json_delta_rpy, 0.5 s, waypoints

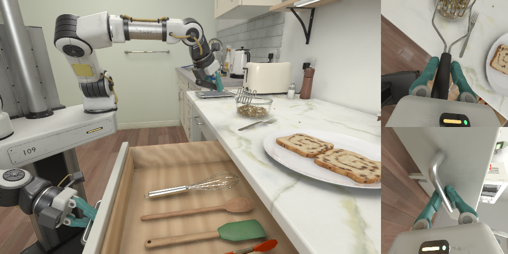R 457 -104 41, 80 46 -40, 29 28 91, 1. L 507 344 282, 16 52 -84, 96 -30 0, 21. Camera 840 -263 392, -55 76 -35, 81 58 -1

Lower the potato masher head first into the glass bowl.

{"right": {"position": {"x": -0.3, "y": 0.3, "z": 3.1}, "rotation": {"roll": -0.3, "pitch": -0.2, "yaw": 0.0}, "grip": 0.00}, "left": {"position": {"x": 40.3, "y": 95.1, "z": 8.2}, "rotation": {"roll": -0.8, "pitch": -0.1, "yaw": 9.0}, "grip": 0.00}}
